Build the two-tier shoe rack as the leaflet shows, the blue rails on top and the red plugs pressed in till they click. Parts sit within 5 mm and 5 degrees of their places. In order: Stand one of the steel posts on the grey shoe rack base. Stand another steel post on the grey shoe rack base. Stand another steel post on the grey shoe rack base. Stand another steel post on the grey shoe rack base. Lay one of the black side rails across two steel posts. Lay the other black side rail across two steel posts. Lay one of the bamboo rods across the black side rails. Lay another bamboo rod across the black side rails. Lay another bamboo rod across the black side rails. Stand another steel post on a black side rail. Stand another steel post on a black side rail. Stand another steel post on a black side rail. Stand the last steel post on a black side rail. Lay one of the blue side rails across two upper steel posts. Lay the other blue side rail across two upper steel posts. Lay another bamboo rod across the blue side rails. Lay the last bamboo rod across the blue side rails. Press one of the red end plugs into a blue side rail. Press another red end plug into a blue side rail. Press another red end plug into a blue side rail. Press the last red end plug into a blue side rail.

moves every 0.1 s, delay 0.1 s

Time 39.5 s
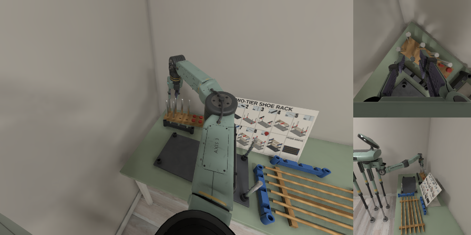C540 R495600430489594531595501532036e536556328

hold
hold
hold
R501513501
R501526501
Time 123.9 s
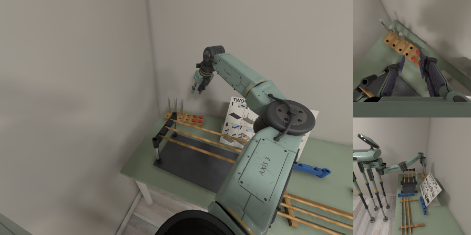C540 R532583416486589543595500531036e567551307

R467518540503504500500
R467520538503504500500
R472522534503504500500
R480524524
R489522514502502500500
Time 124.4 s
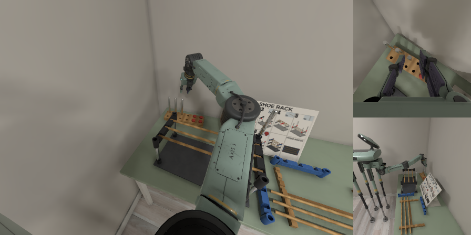C540 R514594437488587547597500525036e549556322

R497517506
R500510502501501500500
R501506500
R501505500
R501503500
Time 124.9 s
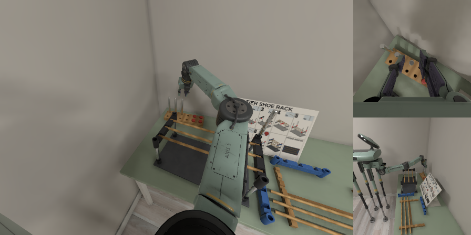C540 R512600440489587549597500523036e546560325

hold
hold
R500513500
R500527500
R500535500
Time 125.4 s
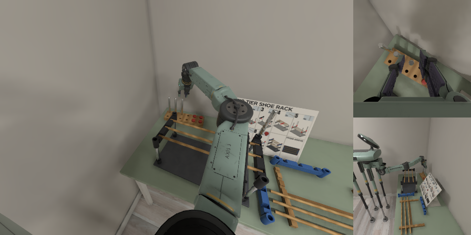C540 R512604440489587549597500523036e547561325

R500533500
R500526500
R500518500
R500509500
hold
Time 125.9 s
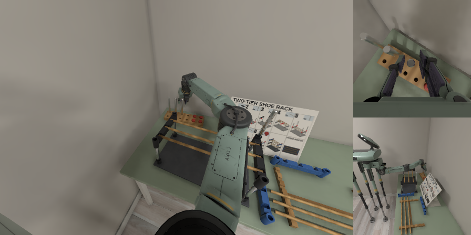C540 R512618440489587549597500523036e549568325

hold
R500500500500500500464
hold
hold
hold
hold
